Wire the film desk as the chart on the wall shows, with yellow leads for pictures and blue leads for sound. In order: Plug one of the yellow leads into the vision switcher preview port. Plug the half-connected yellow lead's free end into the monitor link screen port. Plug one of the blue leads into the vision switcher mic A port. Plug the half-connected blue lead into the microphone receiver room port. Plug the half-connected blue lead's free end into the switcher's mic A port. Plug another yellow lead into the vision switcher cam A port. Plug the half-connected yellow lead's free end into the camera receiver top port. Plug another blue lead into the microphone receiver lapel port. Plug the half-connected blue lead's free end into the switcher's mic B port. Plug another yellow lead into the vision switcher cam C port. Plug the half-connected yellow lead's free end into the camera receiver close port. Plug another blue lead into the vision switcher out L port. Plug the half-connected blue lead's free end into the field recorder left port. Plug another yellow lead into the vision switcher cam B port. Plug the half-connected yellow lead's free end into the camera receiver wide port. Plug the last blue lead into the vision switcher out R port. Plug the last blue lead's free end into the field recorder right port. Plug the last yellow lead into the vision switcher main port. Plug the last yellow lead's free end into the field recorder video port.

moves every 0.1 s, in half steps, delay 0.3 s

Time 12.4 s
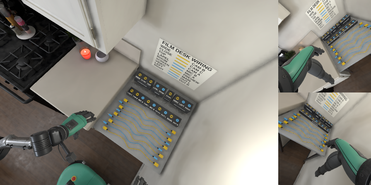C568 R506690205500600499560501580096t515488623i521606624m504606625r487607622l472604602e486708133 L448673273501600500440501420096t515512623i521394624m504394625r487393622l472396602e359668250

hold
Lm500502500
Li498500500m500519499r500511501l500502501
Li496500500m500544485r500542494l502524507
Li495500500m501554462r502563467l506554496
Lm502539457r503549448l507560467
Li498500500m501516471l504536455
Lm501503489l501509467
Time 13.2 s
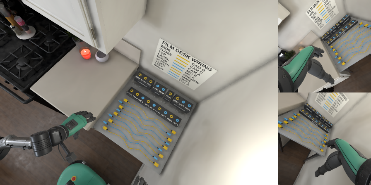C568 R506690205500600499560501580096t515488623i521606624m504606625r487607622l472604602e486708133 L448673273501600500440501420091t515512623i519394624m504418622r487412622l472404606e359668250

Lm501501494l500499486
Lm500500495r500499495l501500495
Rm500498500 Ll501499497
Ri498500500m500481499r500489501l500498501 Lm500500499
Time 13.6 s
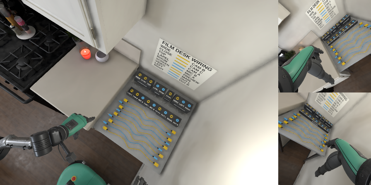C568 R506690205500600499560501580096t515488623i521606624m504606625r487607622l472604602e486708133 L448673273501600500440501420072t515512623i515395624m506456579r490461571l478462565e359668250

Ri496500500m500456485r500458494l502476507
Ri495500500m502446462r502437467l506446496
Rm502461457r503452448l507440467
Ri498500500m502484471l505464455
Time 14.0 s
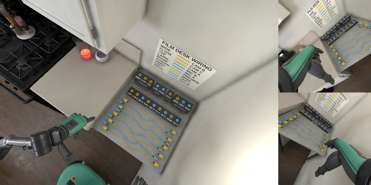C568 R506690205500600499560501580096t515488623i521606624m504600625r487604622l472604603e486708133 L448673273501600500440501420072t515512623i515394624m506456574r490460566l479461560e359668250

Rl501491467
Rm500499494l500501485
Rm500500495r500500498l500501496
Rr500500496l500501497 B501501500
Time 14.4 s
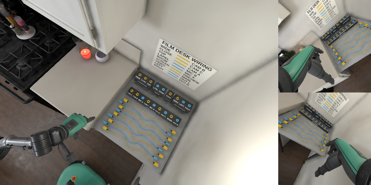C568 R506690205500600499560501580071t515488623i516604624m506544581r490540574l479537575e486708133 L448673273501600500440501420072t515512623i515394624m506457575r490460566l479461560e359668250

Rr500501497 B505502501
Rr500500498 B511505502
Rr500500499 B516508502
B521510503
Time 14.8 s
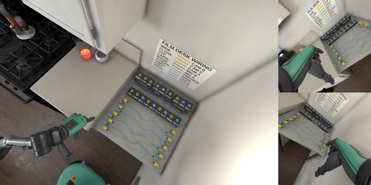C568 R506690205500600499560501580072t515488623i515606624m506543574r490540569l479539561e486708134 L448673273501600500440501420072t515512623i515394624m506457574r490460566l479461560e359668251

B526512504
R500500502 B530514504
B533516504
B535517505
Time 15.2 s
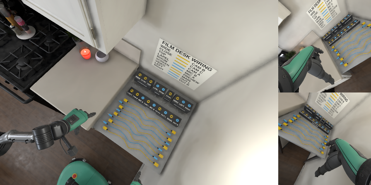C568 R506690212500600499559500581072t515488623i515606624m506543574r490540566l478539559e487708141 L448673280501600500441501419072t515512623i515394624m506457574r490460566l479461560e359669257

B538518506
B540519506
B541520506
B540520506
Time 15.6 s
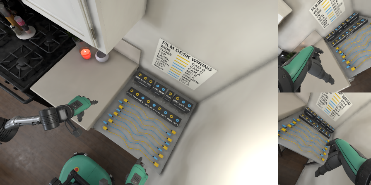C568 R508690229500600499558501581072t515488623i515606624m506543574r490540566l478539559e490708157 L449673296501600500442501418072t515512623i515394624m506457575r490460566l479461560e361669271

B540519506
B539518505
B537518505
L500498498 B534517505
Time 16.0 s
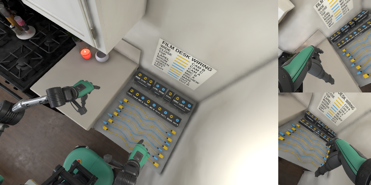C568 R510691250500600499557501582072t515488623i515606624m506543574r490540566l478539559e494708178 L450674316501600500444500417072t515512623i515394624m506457575r490460566l479461560e362669290

B531515505
B527513504
B523511503
B518508503
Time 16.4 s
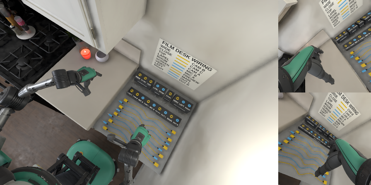C568 R512691269500600499555501583072t515488623i515606624m506543574r490540566l478539559e496708196 L451674334501600500445500417072t515512623i515394624m506457575r490460566l479461560e363669306

B513506502
B508504501
hold
hold
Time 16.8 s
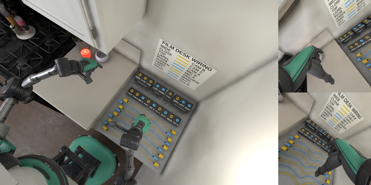C568 R513691281500600499555501584072t515488623i515606624m506543574r490540566l478539559e498708208 L451674346501600500446500416072t515512623i515394624m506457575r490460566l479461560e363668317

hold
hold
hold
hold
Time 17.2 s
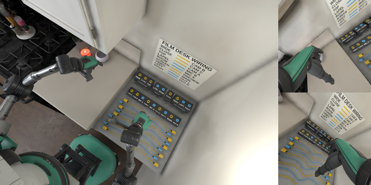C568 R513691284500600499554501584072t515488623i515606624m506543574r490540566l478539559e498708211 L451673348501600500446500416072t515512623i515394624m506457575r490460566l479461560e363668319

hold
hold
hold
R500502500 L500502500
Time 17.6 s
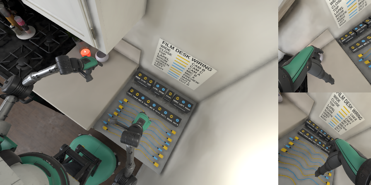C568 R513691283500600499554501584072t515488623i515606624m506543574r490540566l478539559e498708211 L451673348501600500446501416072t515512623i515394624m506457575r490460566l479461560e363668319

R500512500e502512500 L500512500e508524499
R500528500e504528502 L500530500e516552499
R500546502e506544502 L502546500e520572500
R502554502e506552501 L504554502e518576502
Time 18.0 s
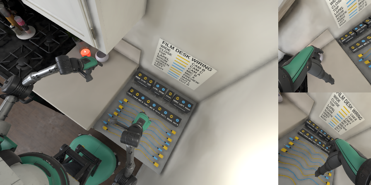C568 R513691283500600499554501584072t515488623i515606624m506543574r490540566l478539559e498708211 L451673348501600500446501416072t515512623i515394624m506457574r490460566l479461560e363669319

R502554500e508552499 L502554502e516574501
R500548500500500500500e512546497 L500548500e516568503
R500542500e518538498 L500542498e516560503
R500540498e520536498 L500540498e516558505
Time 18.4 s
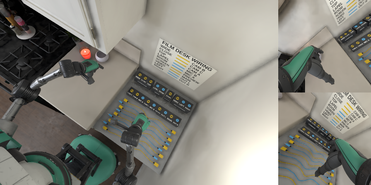C568 R513700284500600499554501584072t515488623i515606624m506543574r490540566l478539559e499716210 L451683348501600500446500416072t515512623i515394624m506457575r490460566l479461560e367682319

R498540498e520538496 L498540498e518560505
R498538500e522536498 L500536500e520560504
R500528500e524532506 L500526498e524554506
R500510498e517520507 L498510498e522536504
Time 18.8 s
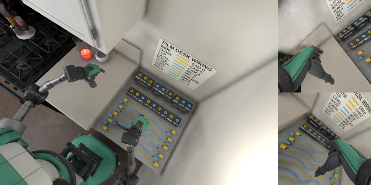C568 R513710283500600499554501584072t515488623i515606624m506543574r490540566l478539559e502726209 L451693348501600500446500416072t515512623i515394624m506457575r490460566l479461560e369696320

Le514516499
R498494498
hold
L498502498
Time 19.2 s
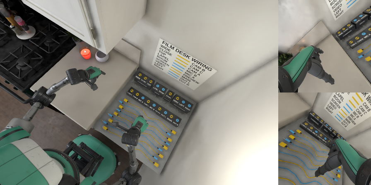C568 R513716284500600499554501584072t515488623i515606624m506543574r490540566l478539559e506732210 L451699348501600500446500416072t515512623i515394624m506457575r490460566l479461560e374707321

Rt500501500i500499500
R499500516503500506500t500506502i500494502e504496502
R493494534511500515500t500511501i500489501e507490509
R487496559514500521500t500515501i500485501e511484511
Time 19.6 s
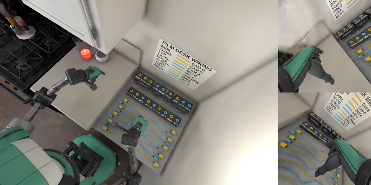C568 R513715283500600499554501584072t515488623i515606624m506543574r490540566l478539559e506732210 L450698348501600500446501416072t515512623i515394624m506457575r490460566l479461560e374707321

R483502583518500526500i500489500e513478513
R482514595520500528500t500510500i500490500e502488520
R480528597520500528500t500511500i500488500e482508529
R480542593520500528500t500511500i500489500
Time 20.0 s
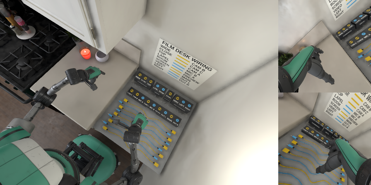C568 R511715290491599505554501584054t515499625i515593626m506543574r490540566l478539559e508730212 L451698348501600500446501416072t515512623i515394624m506457575r490460566l479461560e374708321

R483552587520500528500t500510500i500489500 L500500500
R483566577520500528500t500509500
R486576567522502528500t500509500i500494500
R492578551522502528500t500501499i500496499
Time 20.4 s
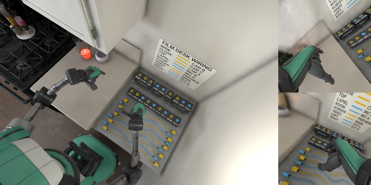C568 R506720311471594517554501584033t515513625i515578626m506543574r490540566l478539559e505730217 L451698348501600500446501416072t515512623i515394624m506457575r490460566l479461560e374707321

R495574536520502526500t501518495i502478494m500500498r500500498l501500499
R496560520516502521500t500503500i500498500m500500501r500500499l501500500
R499542510511502515500t501517496i502487496m500500499r500500499l500500499
R500522504507500509500t500494502i499509502m500500501r500500501l500500501
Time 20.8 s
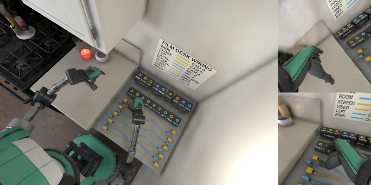C568 R503734325453583529554501584019t515523625i516570625m506543574r490540566l478539559e497737219 L451698348501600500446500416072t515512623i515394624m506457575r490460566l479461560e374707321

Rt499493502
hold
hold
Rt500499500
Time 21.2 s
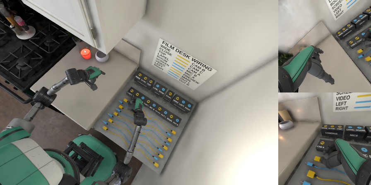C568 R502743329444574536554500584001t516535622i517558623m506543573r490540565l479539559e492742216 L451698348501600500446501416072t515512623i515394624m506457575r490460566l479461560e374707321

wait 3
R492510503
R483518509
R479528512
R479530512
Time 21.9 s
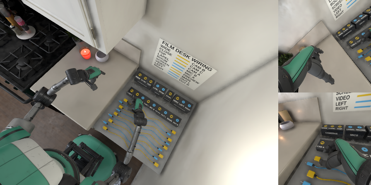C568 R502743329444574536554500584015t515525625i516568625m506543574r490540566l479539560e492742216 L451698348501600500446500416072t515512623i515394624m506457575r490460566l479461560e374707321

R481534510
R485534507498502498500
R492526503
R496516502500500500500
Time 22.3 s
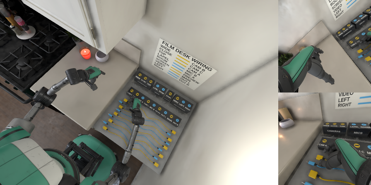C568 R498748331444574536554500584015t515525625i516568625m506543574r490540566l479539560e489744216 L451698348501600500446500416072t515512623i515394624m506457575r490460566l479461560e374708321

hold
hold
R498508502t497499500
Rt498505500i499497501
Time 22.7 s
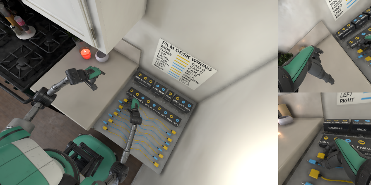C568 R496753332444575537555500584015t517526624i516568625m506543574r490540566l479539560e488745216 L451698348501600500446501416072t515512623i515394624m506457575r490460566l479461560e374707321

hold
Ri500496500
Rt498505500i500493500
Rt498505500
Rt498505500i500493500
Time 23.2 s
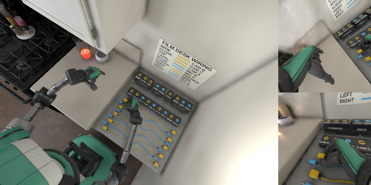C568 R496753332444574537555499584011t516529625i515566626m506543574r490540566l479539560e488745216 L451698348501600500446501416072t515512623i515394624m506457575r490460566l479461560e374708321

Rt500512496i502487495m500500499r500500499l500500499
Rt501524490i504475489m500500497r500500497l500500497
Rt502533484i506468483
Rt502532485i506469485m500500497r500500497l501500497
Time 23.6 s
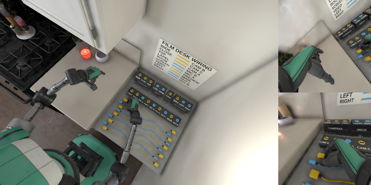C568 R496753332444574537555499584007t516531625i515563627m506543574r490540566l479539560e488745216 L450698348501600500446501416072t515512623i515394624m506457575r490460566l479461560e374708321

R498506498t502532486i506469485m500500497r500500497
R498498498m500500497r500500497l501501498
R498490500
R498478500m500500497r500500497l500500498
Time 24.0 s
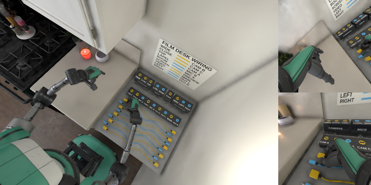C568 R496753332444574537555499584005t517533624i516561625m506543571r490540563l479539556e488745216 L451698348501600500446501416072t515512623i515394624m506457575r490460566l479461560e374708321

R500474500t502525490i504475489m500500497l500500498
R500478498t501517494i503483494m500500497r500501497l500500498
R500484498t501515495i502485495m500500497l500501498
R500492500
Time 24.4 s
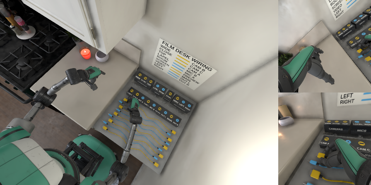C568 R496751332444575536555500584005t516532624i516561626m506544567r491540559l479540554e488744217 L451698348501600500446500416072t515512623i515394624m506457575r490460566l479461560e374708321

Rm500501498r499501499
hold
hold
R502492498501496494500t502516495r500502499l500501499
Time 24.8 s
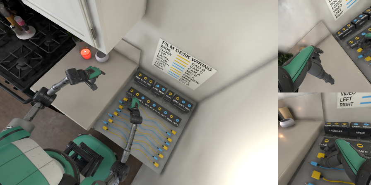C568 R496748332444575536555500584006t516532624i517561626m506544564r491541557l479541552e489744217 L451698348501600500446501416072t515512623i515394624m506457575r490460566l479461560e374707321

R504484498503492486500
R510474497506486478500
R516466495506480474500
R525462492507478470500
R531460491507478468500
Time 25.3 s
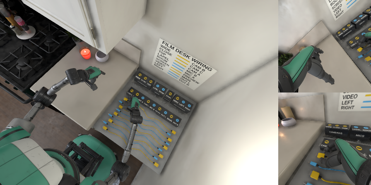C568 R497746332448578535551495586006t516532624i517561626m506545563r490543556l478542551e490743218 L451698348501600500446500416072t515512623i515394624m506457575r490460566l479461560e374707321

R535462489509480469500
R539466489509480471500
R541470487507478470500
R543472488507478468500
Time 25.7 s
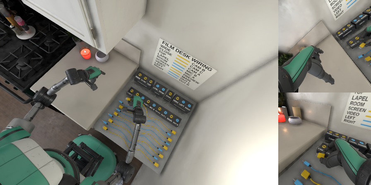C568 R503738330460586532534481592006t516532624i517561626m506545563r490543556l478542551e496739218 L451698348501600500446500416072t515512623i515394624m506457575r490460566l479461560e374708321

R543474486509478469500
R543478486509478471500
R545480486507480470500
R547484486507480468500t503516495
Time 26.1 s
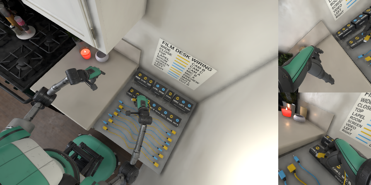C568 R511733328473591532517472595006t516532624i517561626m506545563r490543556l478542551e502734217 L451698348501600500446500416072t515512623i515394624m506457575r490460566l479461560e374708321

R545486486507478468500
R547488486507478468500
R547488486509478469500
R548492484509478469500
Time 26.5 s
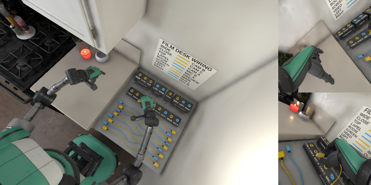C568 R523729325491594534492465593006t517532624i517561626m506545563r490543556l478542551e507729215 L451698348501600500446500416072t515512623i515394624m506457575r490460566l479461560e374708321

R548496484507480468500
R550498484507480468500
R550502484507478468500
R548504484507478468500
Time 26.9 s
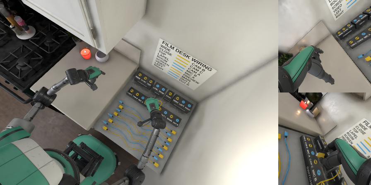C568 R533727322506592540469464588006t518532624i517561626m506545563r490543556l478542551e510726213 L451698348501600500446500416072t515512623i515394624m506457575r490460566l479461560e374708321

R545506486507478468500
R541510485507478468500
R537514487507480468500
R533516489509480469500
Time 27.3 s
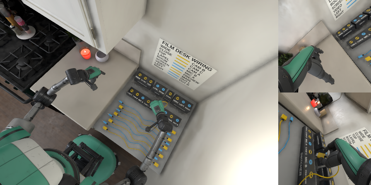C568 R544727319520586546448470580006t518532624i517561626m506545563r490543556l478542551e513723212 L451698348501600500446500416072t515512623i515394624m506457575r490460566l479461560e374708321

R527518490509478469500
R521520492507478468500
R517522493504480472500
R510522495504484476500
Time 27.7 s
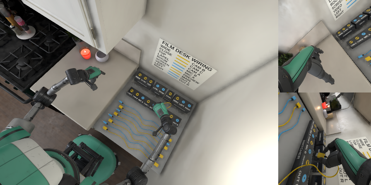C568 R552730317531578555430479568006t518532624i517561626m506545563r490543556l478542551e514722211 L451698348501600500446500416072t515512623i515394624m506457575r490460566l479461560e374708321

R506518497503490484500
R504514496503494490500
R504510498t499516495i501484494
R502506500
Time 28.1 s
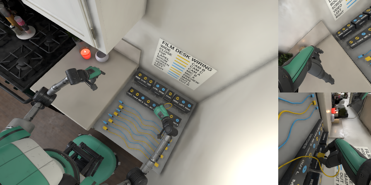C568 R556734316537569562419491557006t518532624i517561626m506545563r490543556l478542551e514723209 L451698348501600500446500416072t515512623i515394624m506457575r490460566l479461560e374708321

R500502500
hold
hold
hold
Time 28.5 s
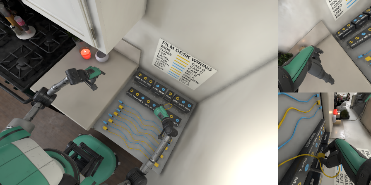C568 R556736316537567564417493556006t516532624i515561626m506545563r490543556l478542551e513723209 L451698348501600500446500416072t515512623i515394624m506457575r490460566l479461560e374708321

hold
R498508498500496500500
R496514496500492498500
R496514496
R498508498500498500500
R500504500
R500504500
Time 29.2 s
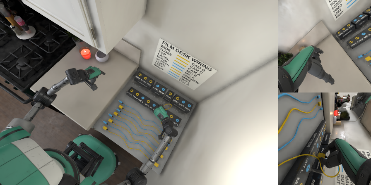C568 R556738316536567565416493554006t516532624i515561626m506545563r490543556l478542551e513724209 L451698348501600500446500416072t515512623i515394624m506457575r490460566l479461560e374708321

R500504500
R500506500
R502504498
hold
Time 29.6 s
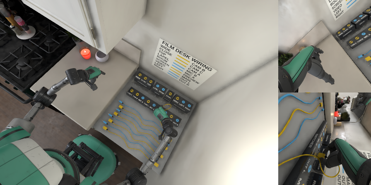C568 R556739316535567565415493553006t516532624i515561626m506545563r490543556l478542551e513724209 L451698348501600500446500416072t515512623i515394624m506457575r490460566l479461560e374708321

R502500496
R502500496
R502500498498500498500
R500500500496500496500
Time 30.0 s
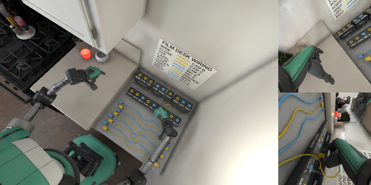C568 R556740315535567565415493553006t516532624i515561626m506545563r490543556l478542551e513724209 L451698348501600500446500416072t515512623i515394624m506457575r490460566l479461560e374708321

R498502502495500494500
R496504502497500494500
R498504502497500494500
R500506500
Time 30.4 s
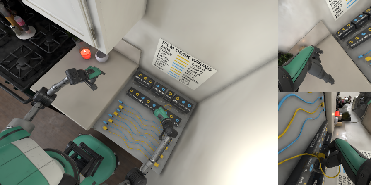C568 R556740315536567564415495553006t516532624i515561626m506545563r490543556l478542551e513724209 L451698348501600500446500416072t515512623i515394624m506457575r490460566l479461560e374708321

Rt501519494i503481493
Rt502522492i504478491
Rt503525491i505475490
Rt503528489i505472488
